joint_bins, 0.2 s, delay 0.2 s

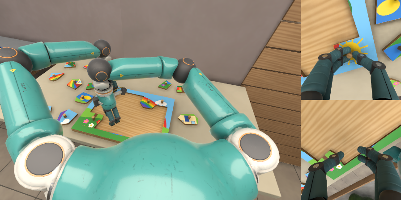R joints 132 16 -67 95 -83 98 74, 353 153 831, 1 0 -100, -83 -56 -1, 31, tips 0 -25 145, 12 23 146, -12 24 146. L joints 136 67 -97 95 -73 80 100, 564 182 798, 0 -1 -100, 69 72 -1, 2, tips 0 11 145, 12 -8 147, -12 -8 147. Torso joints 275. Base. Camera -41 44 1325, 70 -10 -70, -8 -100 6

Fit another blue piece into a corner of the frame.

129 124 127 121 127 128 121 63 128 128 128 128 128 128 128 128 128 128 127 128 127 128 128 128 42 128 136 128 128 119 128 128 119 128 128 128 128 128
